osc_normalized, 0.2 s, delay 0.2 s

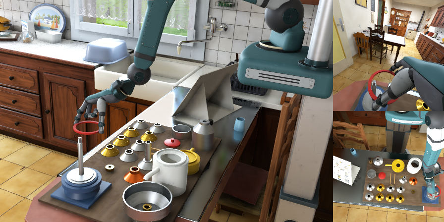R 573 310 246, 5 51 -86, 99 -11 0, 64, tips 15 -8 124, 15 98 125, 6 44 64. Camera -49 1162 750, 35 -85 -39, -91 -40 6

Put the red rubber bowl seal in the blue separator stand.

[0.010, 0.033, -0.188, 0.001, -0.006, 0.008, -0.04, 0.000, 0.000, 0.000, 0.000, 0.000, 0.000, 0.000, 0.000, 0.000]
